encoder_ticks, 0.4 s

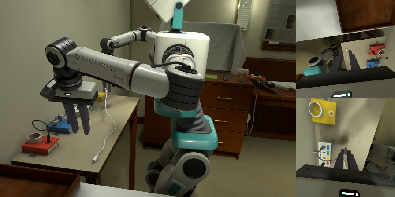R joints 102 49 -106 110 -84 79 -29, 433 -203 116, 1 5 -100, -100 2 0, 15. L joints 85 95 -76 110 -69 95 -74, 332 414 187, -1 -30 -95, 100 -3 0, 26. Torso joints 335. Base. Camera 62 1032 527, 10 -94 -34, -99 -12 5
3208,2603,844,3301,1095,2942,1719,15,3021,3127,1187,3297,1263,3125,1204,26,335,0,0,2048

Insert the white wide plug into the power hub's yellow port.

3130,2620,921,3162,1214,2838,1545,0,3021,3127,1187,3297,1263,3125,1204,26,335,0,0,2048
